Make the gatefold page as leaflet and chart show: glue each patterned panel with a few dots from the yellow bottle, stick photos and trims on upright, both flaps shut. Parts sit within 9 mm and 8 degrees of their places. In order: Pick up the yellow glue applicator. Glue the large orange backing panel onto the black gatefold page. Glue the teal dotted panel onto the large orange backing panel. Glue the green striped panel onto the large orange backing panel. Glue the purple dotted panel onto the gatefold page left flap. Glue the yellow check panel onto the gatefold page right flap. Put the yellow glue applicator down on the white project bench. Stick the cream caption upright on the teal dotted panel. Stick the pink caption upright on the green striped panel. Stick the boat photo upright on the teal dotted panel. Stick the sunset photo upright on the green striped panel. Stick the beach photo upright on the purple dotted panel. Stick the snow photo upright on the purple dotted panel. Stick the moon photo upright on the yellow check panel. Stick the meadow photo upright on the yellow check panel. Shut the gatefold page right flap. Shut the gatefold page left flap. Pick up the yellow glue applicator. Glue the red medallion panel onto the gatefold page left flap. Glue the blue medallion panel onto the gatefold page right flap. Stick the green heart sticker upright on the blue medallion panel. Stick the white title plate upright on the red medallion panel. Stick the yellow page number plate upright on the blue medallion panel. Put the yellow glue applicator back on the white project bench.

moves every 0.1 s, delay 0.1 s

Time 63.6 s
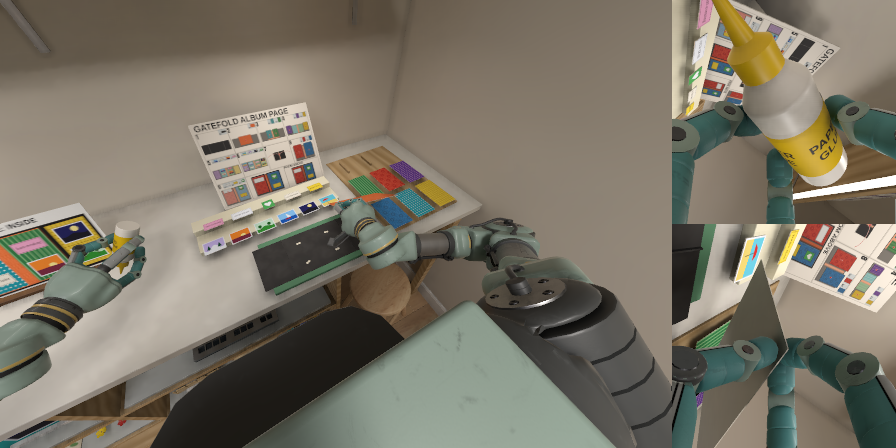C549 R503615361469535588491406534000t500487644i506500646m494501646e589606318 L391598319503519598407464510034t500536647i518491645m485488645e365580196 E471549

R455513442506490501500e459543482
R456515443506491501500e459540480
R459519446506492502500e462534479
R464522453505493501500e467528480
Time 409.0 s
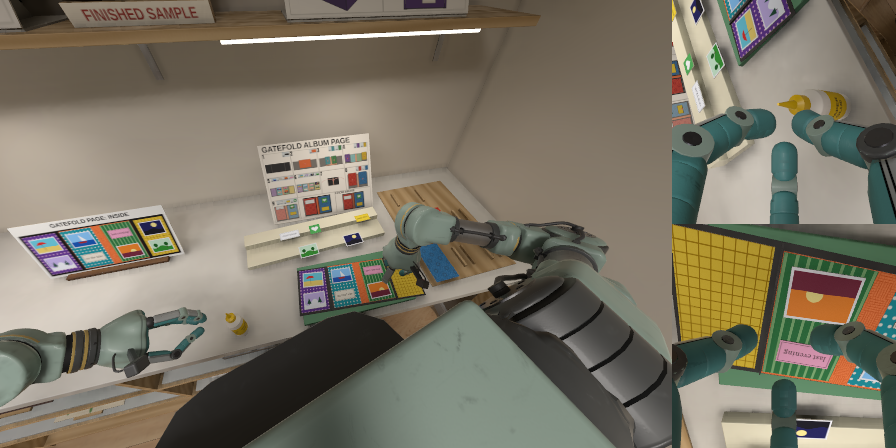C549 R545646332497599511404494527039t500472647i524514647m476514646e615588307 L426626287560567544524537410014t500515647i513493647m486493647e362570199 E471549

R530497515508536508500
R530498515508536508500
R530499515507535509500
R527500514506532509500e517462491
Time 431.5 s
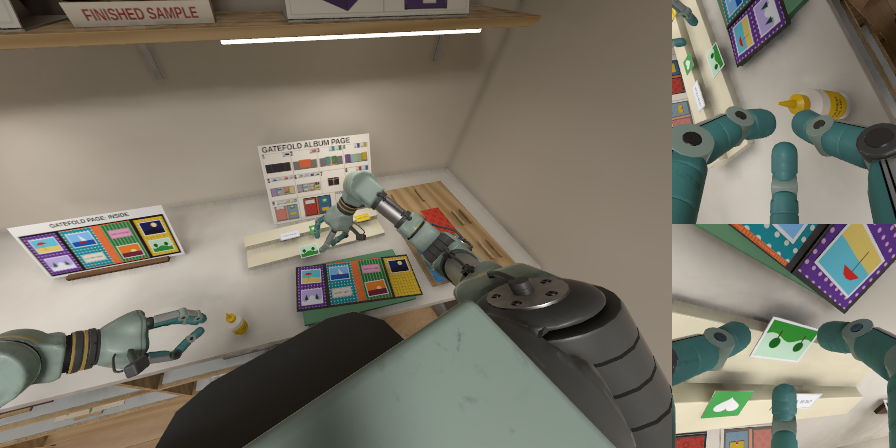C549 R489652360456588485416453473049t500468647i528516647m472516647e565615321 L426626287560567544525537410014t500515647i513493647m486493647e363570198 E471549

hold
hold
hold
R501499499
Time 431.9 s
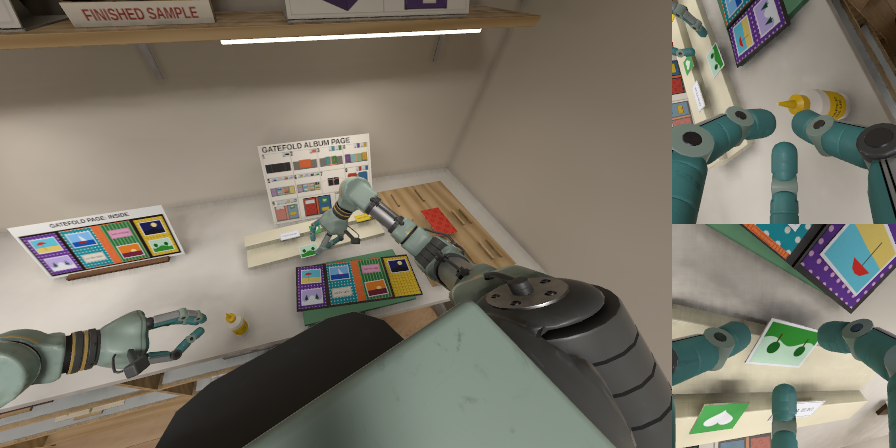C549 R488655361455588486416453473049t500468647i528516647m472516647e564616321 L426626287560567544524537410014t500515647i513493647m486493647e362570198 E471549

R500500499
R495506498
R489512497
R487515496
R488513495
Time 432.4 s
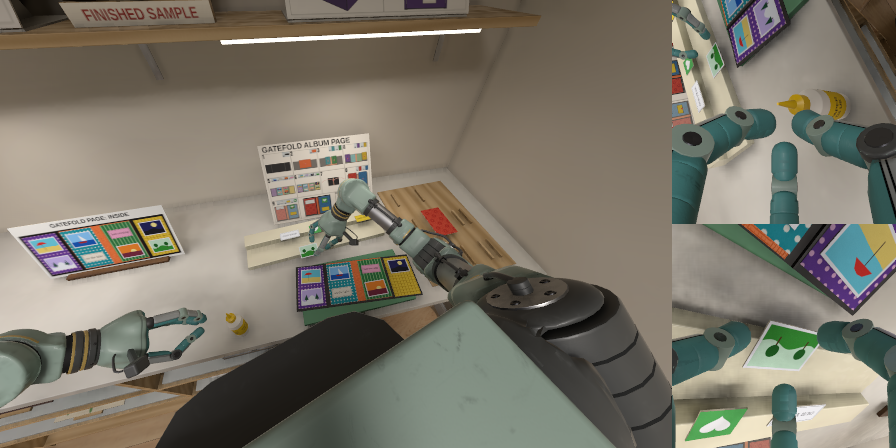C549 R485658360455588486416453473049t500468647i528516647m472516647e561618320 L426626287560567544524537410014t500515647i513493647m486493647e362570198 E471549

R491511496
R491509496
R492506497
R493504497i499499500m501499500
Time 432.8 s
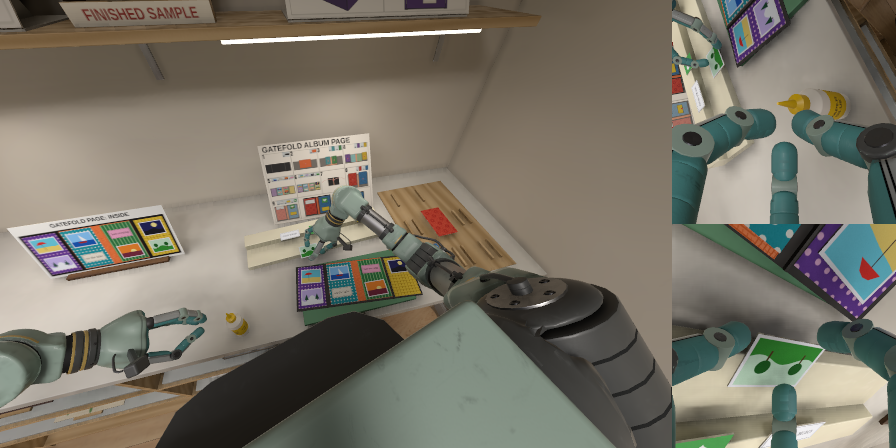C549 R482662359455588486416453473049t500468647i528516647m472516647e558619318 L426626287560567544524537410014t500515647i513493647m486493647e363570198 E471549

R497500498t500504499i495497498m506496498
R500498499t500503500i497498500m504498500
R503496500t500505500i497498500m503498500
R503496500t500501500i498499500m502499500
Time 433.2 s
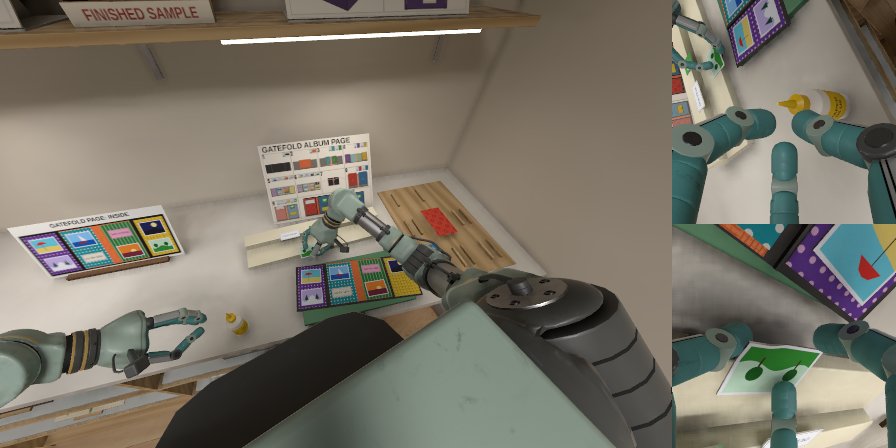C549 R480663358456588486416453473042t500470646i525514646m476514646e557620318 L426626287560567544524537410014t500515647i513493647m486493647e363570198 E471549

R503495500t500503499i495497498m505497498
R502495500i496498498m504498498
R502496500i496498498m504498498
R502496501t500503499i497498499m503498499
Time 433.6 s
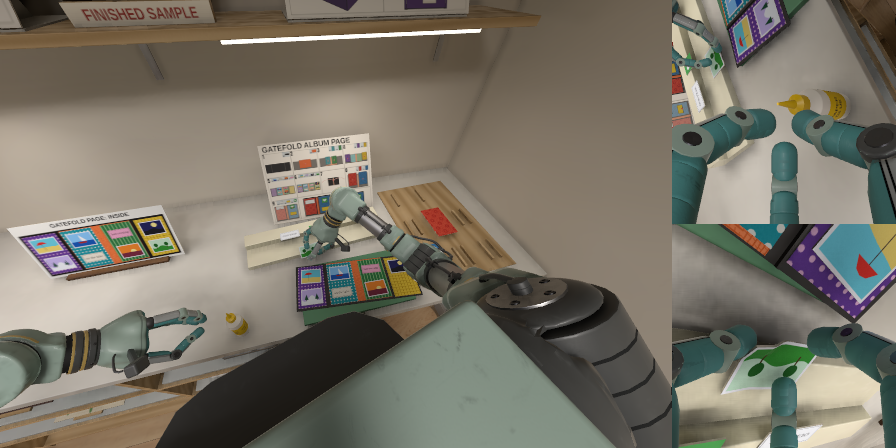C549 R481662359455588486416453473033t500473646i520512645m480512645e558619319 L426626287560567544524537410014t500515647i513493647m486493647e363570198 E471549

R502496501t500504499i497498499m503498499
R501496501t500502499i498499500m502499500
R501497501t500502500i498499500m502499500
R502498502
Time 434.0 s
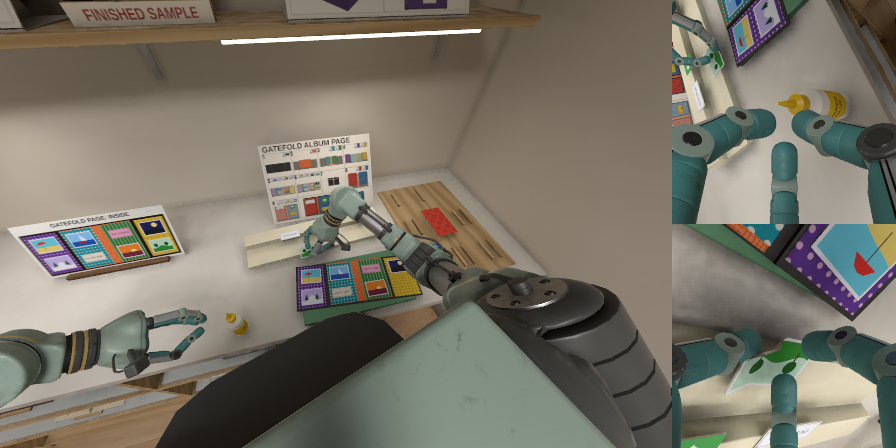C549 R481661359455588486416453473028t500476645i518511644m483510644e558619319 L426626287560567544524537410014t500515647i513493647m486493647e363570198 E471549

R503499502t500502500i498499500m502499500
R504499502t500502500
R504499502t500502500i498499500m502499500e497502499
R504500501t500502500
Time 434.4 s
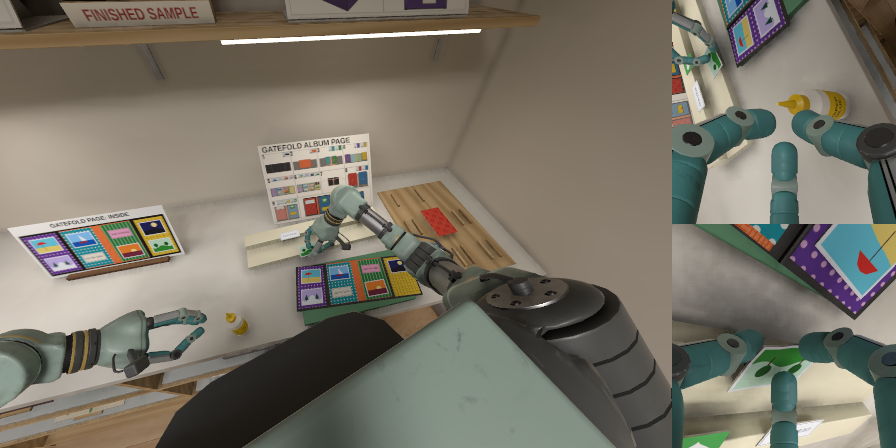C549 R482661360455588486416453473024t500477645i516510644m484509644e558619319 L426626287560567544524537410014t500515647i513493647m486493647e363570198 E471549

R503501500t500502500i498499500m502499500
R503501499t500503499i497498499m503498499
R503500499t500502500i498499500m502499500
Rt500500501i501500501m500500501
